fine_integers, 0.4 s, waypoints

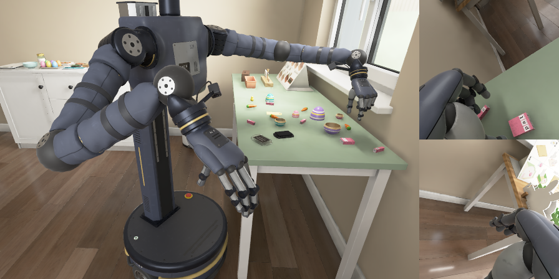R 509 -353 167, 0 0 -100, 100 0 0, 96, tips 15 -12 123, 21 106 124, 4 106 125, -13 107 122, -28 104 102. L 632 403 129, 0 0 -100, -60 80 0, 41, tips 15 -8 124, 15 -85 125, 6 -43 74, -9 -40 66, -22 -39 59. Base. Camera 715 -688 472, -53 73 -44, 81 59 0
50923,-35315,16737,-22206,-22218,15,9600,1493,-1203,12306,2112,10564,12424,394,10632,12533,-1255,10667,12163,-2816,10435,10223,63151,40251,12855,-9938,29775,-52,4067,1499,-842,12432,1525,-8469,12523,629,-4348,7407,-950,-3980,6635,-2157,-3906,5942,0,0,0

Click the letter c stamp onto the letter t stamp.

50906,-35317,16757,-22210,-22222,8,9600,1492,-1200,12307,2112,10562,12425,393,10631,12533,-1256,10666,12164,-2816,10434,10224,58897,42886,18837,-11375,29346,-8,4065,1476,-852,12433,1528,-8489,12524,630,-4361,7298,-992,-3985,6588,-2132,-3910,5870,9,0,12
